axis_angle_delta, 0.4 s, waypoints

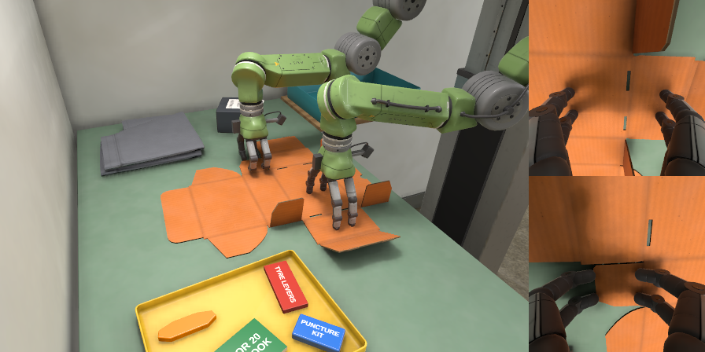R 552 -136 2, 0 8 -100, 0 100 8, 49, tips 18 -34 131, 18 31 131, -18 31 131, -18 -34 131. L 446 103 16, 1 0 -100, 0 100 0, 121, tips 19 69 147, 18 -68 147, -18 -68 147, -18 69 147. Base. Camera 806 719 540, -26 -80 -54, -95 32 0

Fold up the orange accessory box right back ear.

right position: 0.1 0.8 2.0; rotation: 0.82 0.58 0.02 0.5; gripper: 3.3; thumb: 0.1 0.9 -0.2; index: 0.0 0.0 0.0; middle: 0.0 0.0 0.0; ring: 0.0 0.6 -0.1
left position: -0.3 0.2 -1.7; rotation: 0.60 0.63 0.50 0.8; gripper: 10.6; thumb: -0.1 -0.6 0.1; index: 0.0 0.7 0.3; middle: 0.0 0.0 0.0; ring: 0.0 -0.4 0.0
base: 0.0 0.0 0.0
